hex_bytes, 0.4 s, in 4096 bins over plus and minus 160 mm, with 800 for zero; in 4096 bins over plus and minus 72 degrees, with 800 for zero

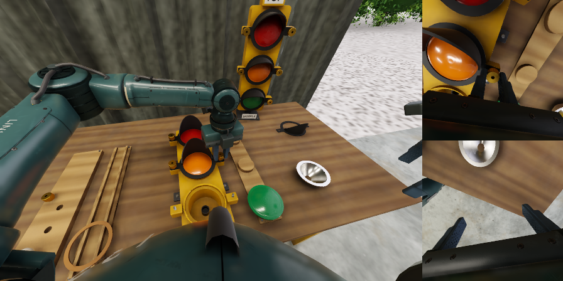R 463 285 186, -1 100 0, 65 1 76, 110. L 31 361 305, 0 100 -1, 95 0 32, 23. Base. Head 3 44. Camera 1307, 0 69 72, 100 0 0

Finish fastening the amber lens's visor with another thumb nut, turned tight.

8008008008008008000007FE7F97F5803802D54FF8800800800800800
